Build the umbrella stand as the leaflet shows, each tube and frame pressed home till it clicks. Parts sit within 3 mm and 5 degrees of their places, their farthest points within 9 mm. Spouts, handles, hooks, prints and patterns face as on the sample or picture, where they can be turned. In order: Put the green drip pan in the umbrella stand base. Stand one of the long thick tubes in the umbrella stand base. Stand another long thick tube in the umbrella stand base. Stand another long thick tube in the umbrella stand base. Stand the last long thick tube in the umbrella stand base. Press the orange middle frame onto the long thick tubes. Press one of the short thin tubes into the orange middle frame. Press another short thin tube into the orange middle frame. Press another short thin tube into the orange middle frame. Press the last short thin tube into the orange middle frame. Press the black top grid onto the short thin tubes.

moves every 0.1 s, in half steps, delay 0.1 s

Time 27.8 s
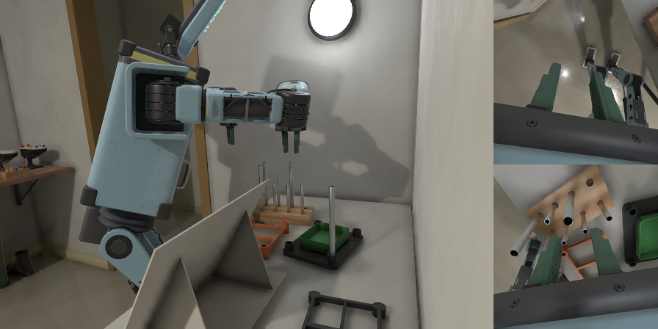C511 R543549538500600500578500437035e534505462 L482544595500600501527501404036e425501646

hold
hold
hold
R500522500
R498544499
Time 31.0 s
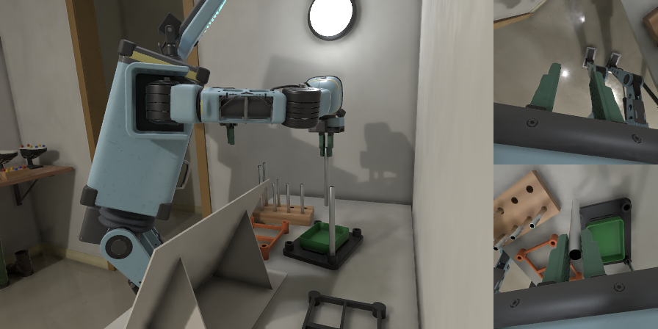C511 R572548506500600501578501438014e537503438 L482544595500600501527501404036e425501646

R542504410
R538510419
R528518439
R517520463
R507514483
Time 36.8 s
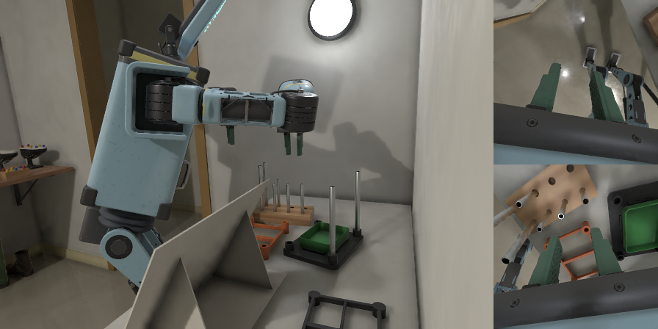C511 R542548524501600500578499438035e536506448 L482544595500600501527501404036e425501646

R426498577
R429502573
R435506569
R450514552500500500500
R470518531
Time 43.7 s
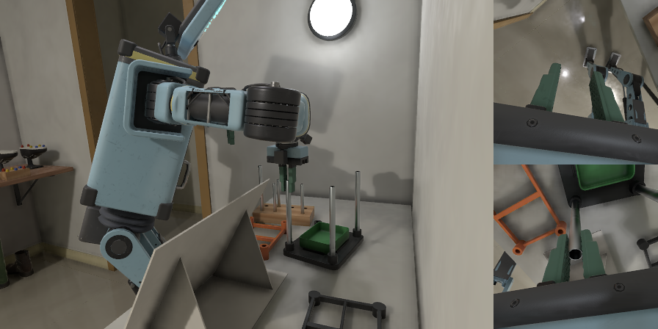C511 R530564461500600500578500438014e515505386 L482544595500600501527501404036e425501646

hold
R500512500
R500520500
R500526500
R499532498
R499532496
R501526498
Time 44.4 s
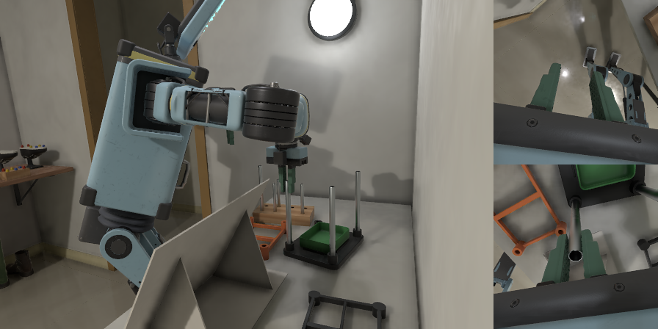C511 R530564461501600500578500438015e515506385 L482544595500600501527501404036e425501646

R501518498
R501508498e501496502
R501500498e503492503
R502494499
R502492499
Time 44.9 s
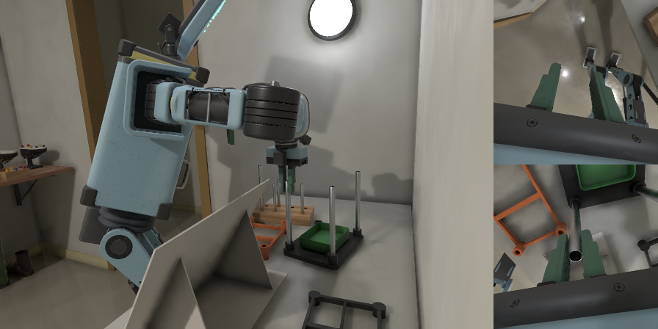C511 R530564461500600500578500438014e515505385 L482544595500600501527501404036e425501646

hold
hold
hold
R500496500498502499521 L506516485499502498500
R500492500 L513532468497506495490
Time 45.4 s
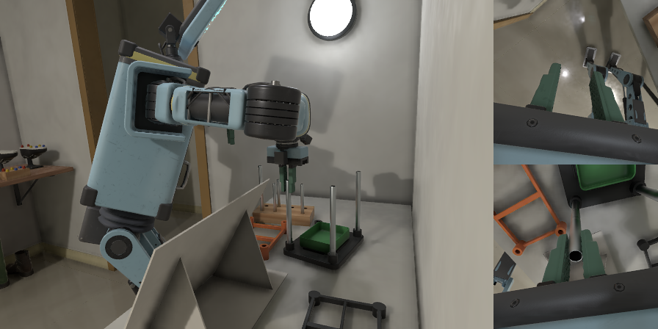C511 R530564461500600500578500438014e515505385 L483544595500600501527501404036e425501646

R500470500500500500500 L519538462496514491500e524512495
R499454502 L521538462496522486500
R497446510 L522540460495528482500
R493450523 L520544458495528482500
R489462553 L522542459493528479500
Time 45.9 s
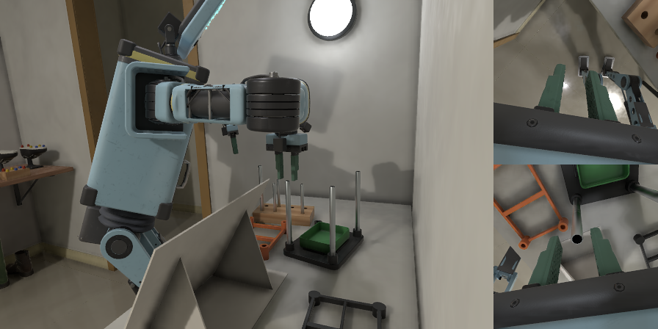C511 R530554462500600500578500438035e516501386 L488555584512599496509495401026e430505645

R481478580 L522542459493530479500
R476488597 L522542459493530479500
R477494604e556496601 L523542457493528481500
R476496605e550494608 L521540456495528482500
R474496607e541496612 L521540456495528480500
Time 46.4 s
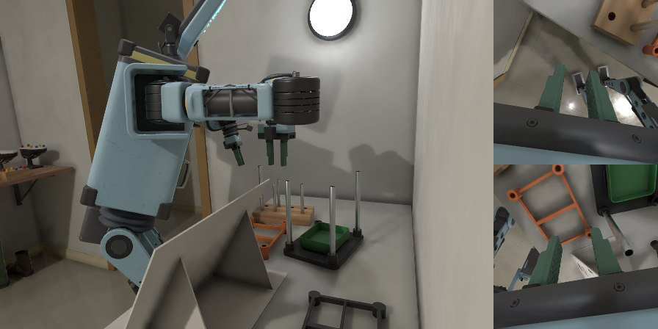C511 R525549486500600500578500438035e529500407 L494566572527595484480489403026e432512643

R474494607 L521540456493528479500
R476494607 L520540458493528479500
R476496607 L519542455493530481500
R474496605 L519540455493530481500
R475498601 L521540456493528479500
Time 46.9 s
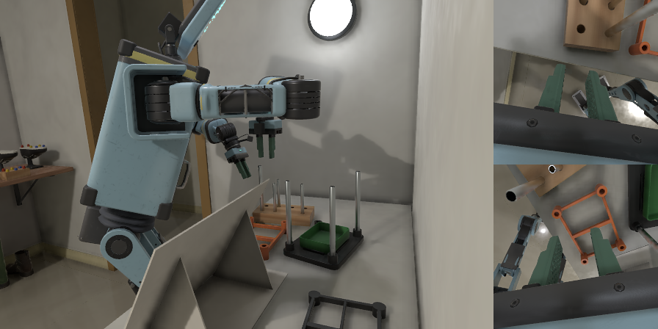C511 R518547516500600500578500438035e537499438 L500578560537588469452490413026e435521641

R477504593 L519540455493528479500e514526487
R484512570 L519540455495530482500
R490520543 L518540457495528482500
R496514520 L516538457495526482500
L516536459494522484500
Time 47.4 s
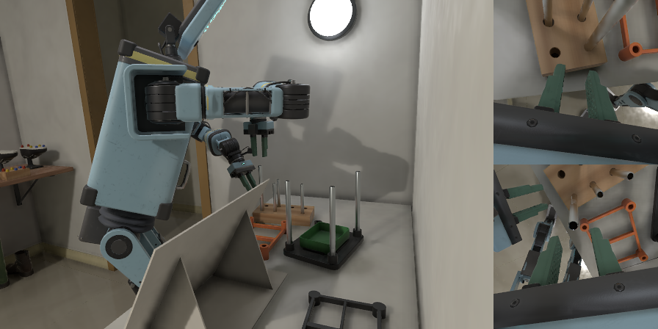C511 R513550535500600500578500438035e535500461 L505589547542578454429496430026e439529637

L514534465496514491500
L512528474499506496500
L506516485
hold
hold
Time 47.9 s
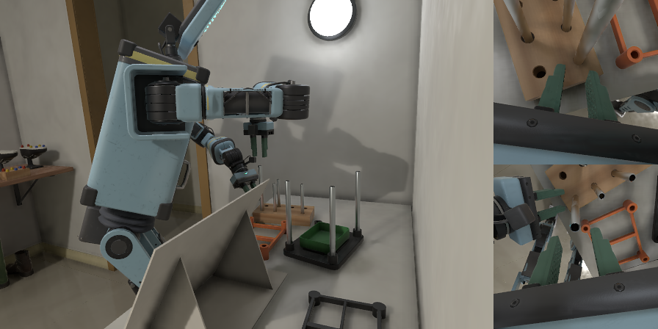C511 R513550535500600500578500438035e535500461 L508596540542574448423500437026e443536632

hold
hold
R498520499 L507504490
R498540499 L514510479
R499554498501498498500 L518516474
R501558498 L517516476
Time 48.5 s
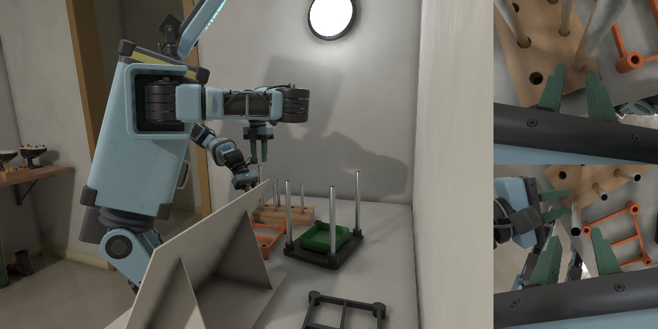C511 R513556535500600500578500438035e534503461 L509597537543574448423500436026e445537630

R500558500 L515518477
R500554500 L514520481
R500546500 L510522488
R500534500 L503520497
R500518500 L500512500
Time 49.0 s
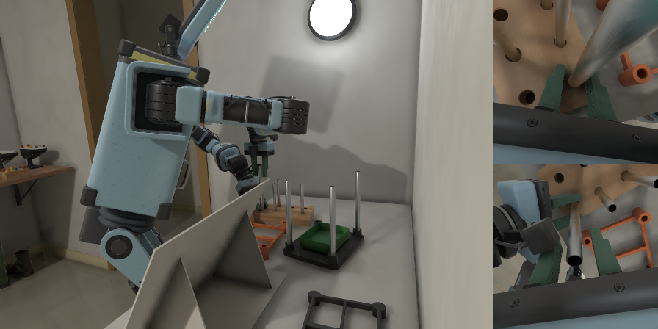C511 R513570535500600500579500438035e534511461 L513602532543574448423500436026e450542625

L498510501500500500500
hold
R500500500500500500464
hold
hold
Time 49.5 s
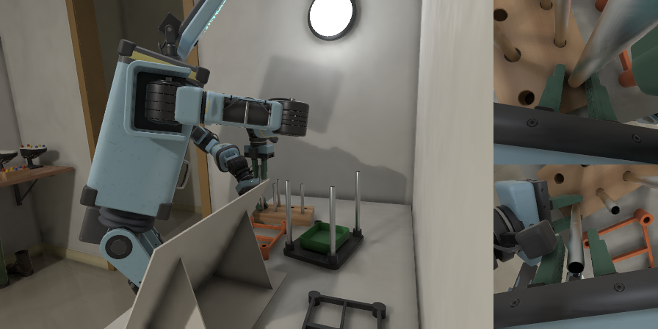C511 R513571535500600500579500438021e533512461 L513602532543573447423500437026e449543625

hold
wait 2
R499494502 L499514502
R499488502e501486502 L500518500
R499482502499500502500 L500524500
R499478502 L500526500
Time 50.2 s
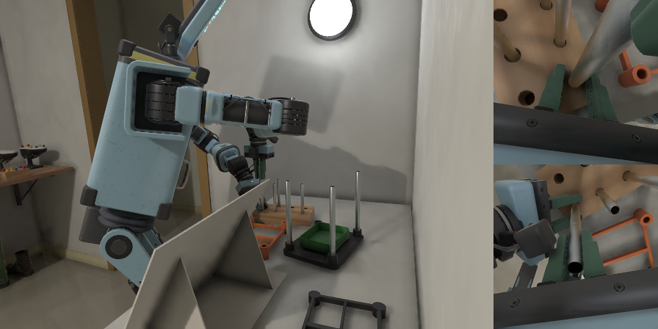C511 R513571534500600500579500438015e533511460 L513602532543573447423500437026e449543625

L499528502
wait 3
R498478506500500500500
hold
hold
R498474506 L499530504
L496532505
hold
R498472508
hold
hold
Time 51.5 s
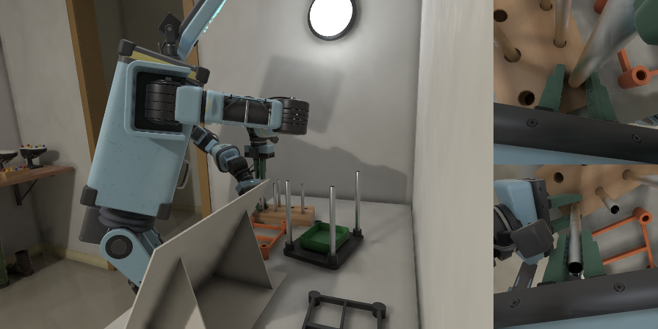C511 R513571534500600499578500438015e533511460 L513602532544572446422500437026e449543625

hold
hold
R498472508
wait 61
R498472508
hold
hold
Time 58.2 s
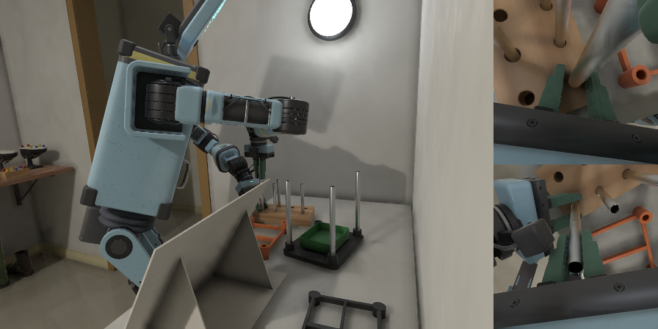C511 R513571534500600499578500438015e533511461 L513602532544572446422500437026e449543625

hold
hold
hold
hold
hold
hold
hold
hold
hold
hold
hold
hold
hold
hold
hold
L498532506
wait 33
R500474508
hold
hold
hold
hold
hold
hold
hold
hold
hold
hold
hold
hold
hold
hold
hold
hold
hold
hold
hold
hold
hold
hold
R498472508
hold
hold
hold
hold
hold
hold
hold
hold
hold
hold
hold
hold
hold
hold
hold
hold
hold
hold
hold
hold
hold
hold
hold
L496532505
hold
hold
hold
hold
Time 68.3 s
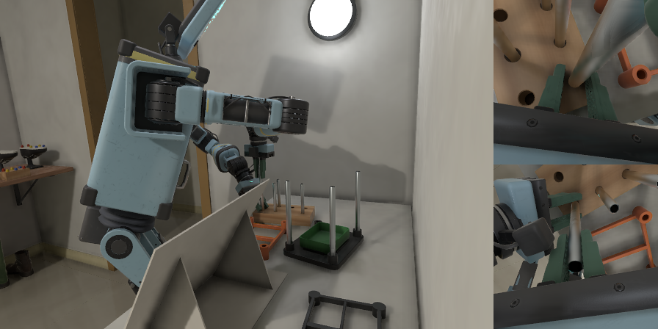C511 R513571534500600499578500438015e533510461 L513602532544572446422500437026e449543625

hold
hold
hold
hold
hold
hold
hold
hold
hold
hold
hold
hold
hold
hold
hold
hold
hold
hold
hold
hold
hold
hold
hold
hold
hold
hold
R500472506
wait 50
L497532503
hold
hold
R498472508
hold
hold
hold
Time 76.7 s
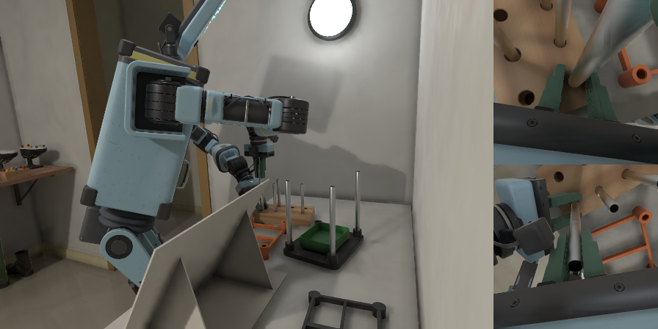C511 R513570534500600499578500438015e533510461 L513602532544572446422500437026e449543625

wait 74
R500472506
hold
hold
hold
hold
hold
hold
hold
hold
hold
hold
hold
hold
hold
hold
hold
hold
hold
hold
hold
hold
hold
hold
hold
hold
hold
hold
hold
hold
hold
hold
hold
hold
hold
hold
hold
hold
hold
hold
hold
hold
hold
hold
hold
hold
hold
hold
hold
hold
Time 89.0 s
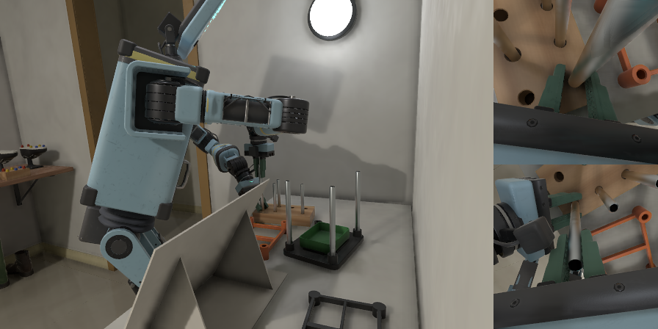C511 R513570534500600499578500438015e533510461 L513602532544572446423500437026e449543625

hold
hold
hold
hold
hold
hold
hold
hold
hold
hold
hold
hold
hold
R498472508
hold
hold
hold
hold
hold
hold
hold
hold
hold
hold
hold
hold
hold
hold
hold
hold
hold
hold
R500472508
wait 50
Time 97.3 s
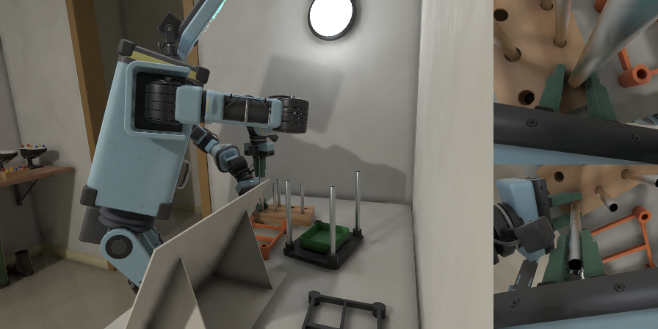C511 R513570534500600499578500438015e533510461 L513602532544572446423500437026e449543625

hold
hold
hold
hold
hold
hold
hold
hold
hold
hold
hold
hold
hold
hold
hold
hold
hold
hold
hold
hold
hold
hold
hold
hold
hold
R500472508
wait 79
R500472508
hold
hold
hold
hold
hold
hold
hold
hold
hold
hold
hold
hold
hold
hold
hold
hold
hold
hold
hold
hold
hold
hold
hold
hold
hold
hold
hold
hold
hold
R498472506
hold
hold
hold
hold
hold
hold
hold
hold
hold
hold
hold
hold
hold
hold
hold
hold
hold
hold
hold
hold
hold
hold
hold
hold
hold
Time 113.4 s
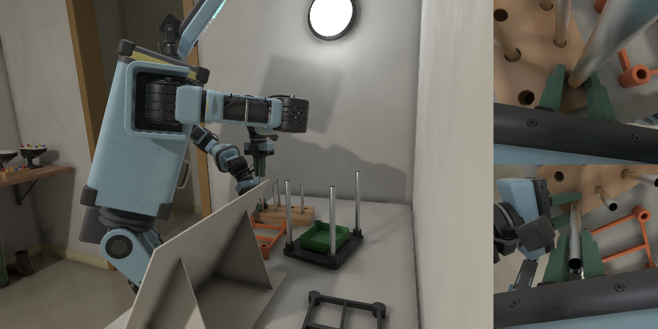C511 R513569534500600499578500438015e533510461 L513602532544572446423500437026e449543625

hold
hold
hold
hold
hold
hold
R500472508
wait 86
R498472508
hold
hold
hold
hold
hold
hold
hold
hold
hold
hold
hold
hold
hold
hold
hold
hold
hold
hold
R500472508
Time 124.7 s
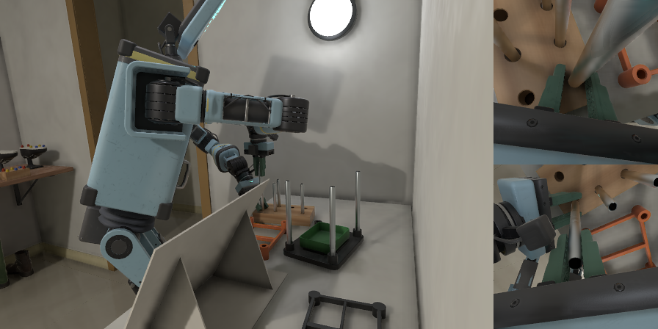C511 R513569534500600499578500438015e533509461 L513602532544572446423500437026e449543625

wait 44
R500472508
hold
hold
hold
hold
hold
hold
hold
hold
hold
hold
hold
hold
hold
hold
hold
hold
hold
hold
hold
hold
hold
hold
hold
hold
hold
hold
hold
hold
hold
hold
hold
hold
hold
hold
hold
L498532501
hold
hold
hold
hold
hold
hold
hold
hold
hold
hold
hold
hold
hold
hold
hold
hold
hold
hold
hold
hold
hold
hold
hold
hold
hold
hold
hold
hold
hold
hold
hold
hold
hold
hold
hold
hold
hold
hold
hold
hold
hold
hold
R500472508
hold
hold
hold
hold
hold
hold
hold
hold
hold
hold
hold
hold
hold
hold
hold
hold
hold
hold
hold
hold
hold
hold
hold
hold
hold
hold
hold
hold
hold
hold
hold
hold
hold
hold
hold
hold
R498472508
hold
hold
hold
hold
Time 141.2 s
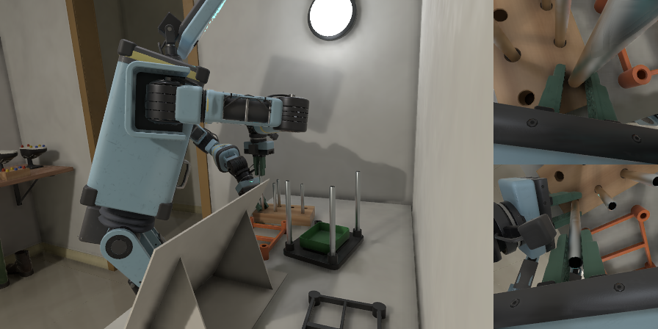C511 R513568534500600499578499438015e534509461 L513602532544572446423500437026e449543625

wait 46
R500472508
hold
hold
hold
hold
hold
hold
hold
hold
hold
hold
hold
hold
hold
hold
hold
hold
hold
hold
hold
hold
hold
hold
hold
hold
hold
hold
hold
hold
hold
hold
L495534503
hold
hold
hold
R500472508
hold
hold
hold
hold
hold
hold
hold
hold
hold
hold
hold
hold
hold
hold
hold
hold
hold
hold
hold
hold
hold
hold
R500472508
hold
hold
hold
hold
hold
hold
hold
hold
hold
hold
hold
hold
hold
R500470508
hold
hold
hold
hold
hold
hold
hold
hold
hold
hold
hold
hold
hold
hold
hold
hold
hold
hold
hold
hold
hold
hold
hold
hold
hold
hold
hold
hold
hold
hold
hold
hold
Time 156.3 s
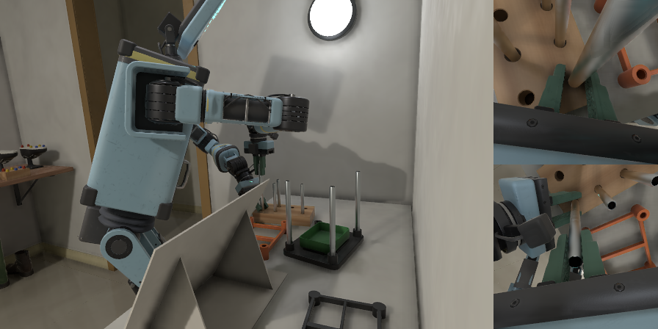C511 R513567534500600499578500438015e534509461 L513602532544572446423500437026e449543625

hold
hold
hold
hold
hold
hold
hold
hold
hold
hold
hold
hold
hold
hold
hold
hold
hold
hold
hold
hold
hold
hold
hold
hold
hold
hold
hold
hold
hold
hold
hold
hold
hold
hold
hold
hold
hold
hold
hold
hold
hold
hold
hold
hold
hold
hold
hold
hold
hold
hold
R500472508
hold
hold
hold
hold
hold
hold
hold
hold
hold
hold
hold
hold
hold
hold
hold
R500472508
hold
hold
hold
hold
hold
hold
hold
hold
hold
hold
R500470508
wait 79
R499470510
hold
hold
hold
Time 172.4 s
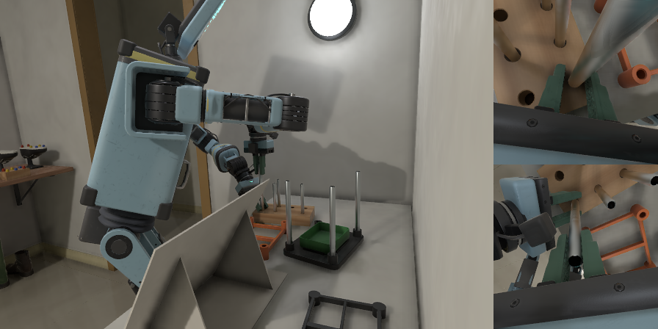C511 R512567534500600499578499438015e534509461 L513602532544572446423500437026e449543625

hold
hold
hold
hold
hold
hold
hold
hold
hold
hold
hold
hold
hold
R500470508
hold
hold
hold
hold
hold
hold
hold
hold
hold
hold
hold
hold
hold
hold
hold
hold
hold
hold
hold
hold
hold
hold
hold
hold
hold
hold
hold
hold
hold
hold
hold
hold
hold
hold
hold
hold
hold
hold
hold
hold
hold
hold
hold
hold
hold
R500470508
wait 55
R502470509
hold
hold
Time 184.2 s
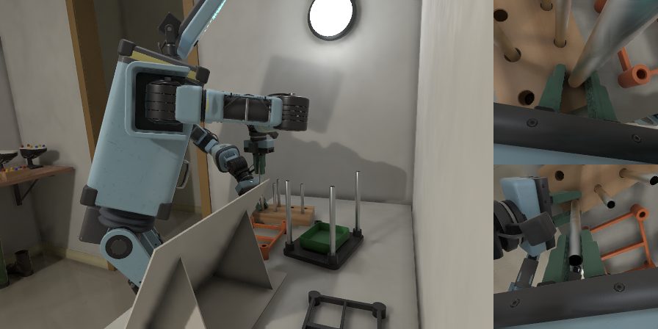C511 R513567534499600499578500438015e534508461 L513602532544572446423500437026e449543625

hold
hold
hold
hold
hold
hold
hold
hold
hold
hold
hold
hold
hold
hold
hold
hold
hold
hold
hold
hold
hold
hold
hold
hold
hold
hold
hold
hold
R500470508
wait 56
R499470510
hold
hold
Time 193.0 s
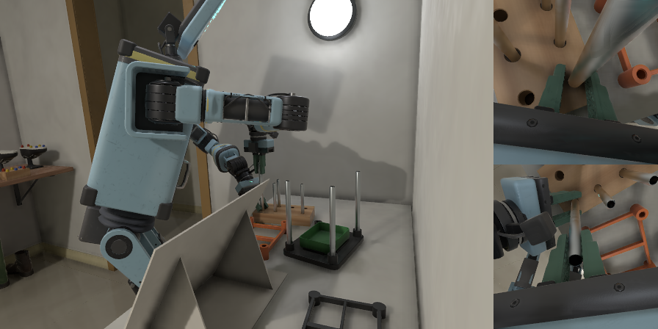C511 R512566534500600499578500438015e534508461 L513602532544572446423500437026e449543625

hold
hold
hold
hold
hold
hold
hold
hold
hold
hold
hold
hold
hold
hold
hold
hold
hold
hold
hold
hold
hold
hold
hold
hold
hold
hold
hold
hold
hold
hold
hold
hold
hold
hold
hold
hold
hold
hold
hold
R500470508
hold
hold
hold
hold
hold
hold
hold
hold
hold
hold
hold
hold
hold
hold
hold
hold
hold
hold
hold
hold
hold
hold
hold
hold
hold
hold
hold
hold
hold
hold
hold
hold
hold
hold
hold
hold
hold
hold
hold
hold
hold
hold
hold
hold
hold
hold
hold
hold
hold
hold
hold
hold
hold
hold
hold
hold
hold
hold
hold
hold
hold
hold
hold
hold
hold
hold
hold
hold
R500470508
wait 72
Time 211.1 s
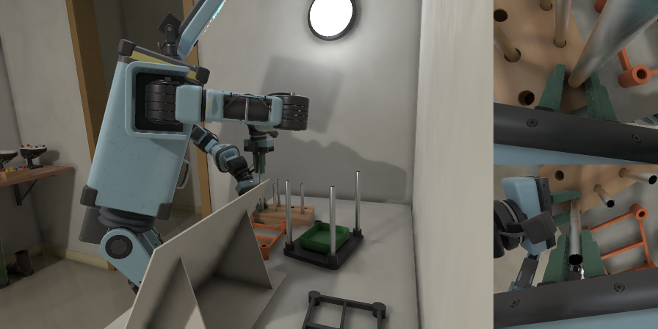C511 R513566534499600499578500438015e534508461 L513602532544572446423500437026e449543625

hold
hold
hold
R502470509
hold
hold
hold
hold
hold
hold
hold
hold
hold
hold
hold
hold
hold
hold
hold
hold
hold
hold
hold
hold
hold
hold
hold
hold
hold
hold
hold
hold
hold
hold
hold
hold
hold
hold
hold
hold
hold
hold
hold
hold
hold
hold
hold
hold
R500470508
hold
hold
hold
hold
hold
hold
hold
hold
hold
hold
hold
hold
hold
hold
hold
hold
hold
hold
hold
hold
hold
hold
hold
hold
hold
hold
hold
hold
hold
hold
hold
hold
hold
hold
hold
R500470508
hold
hold
hold
hold
hold
hold
hold
hold
hold
hold
hold
hold
hold
hold
hold
hold
hold
hold
hold
hold
hold
L496534501
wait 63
R500470508
hold
hold
hold
hold
hold
hold
hold
hold
hold
hold
hold
hold
hold
hold
hold
hold
hold
hold
hold
hold
hold
hold
hold
hold
hold
hold
hold
hold
hold
hold
hold
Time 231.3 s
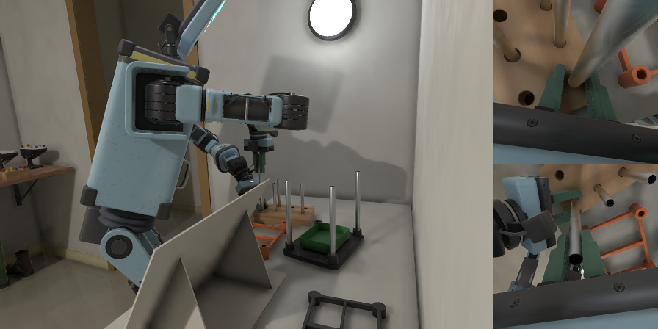C511 R513565534499600498578500438015e534508461 L513602532544572446423500437026e449543625

hold
hold
hold
hold
hold
hold
hold
hold
hold
hold
hold
hold
hold
hold
hold
hold
hold
hold
hold
hold
hold
hold
hold
hold
hold
hold
hold
hold
hold
hold
hold
hold
hold
hold
hold
hold
hold
hold
R501470511
hold
hold
hold
R500470508
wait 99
R502470509
hold
hold
hold
hold
R499470510
hold
